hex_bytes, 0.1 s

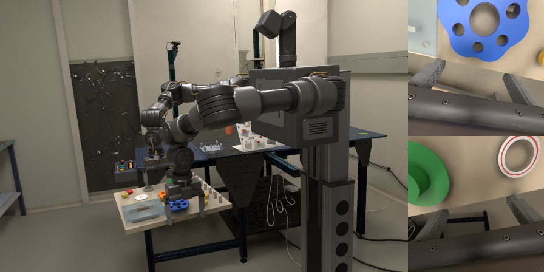R -227 477 1350, 0 100 2, -93 1 -36, 101. L -93 478 1005, 1 100 -2, 93 0 36, 102. Base. Camera 574, -1 20 98, 100 7 0

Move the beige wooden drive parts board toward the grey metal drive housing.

80080080080080080014380080080080080080013B8208007F5
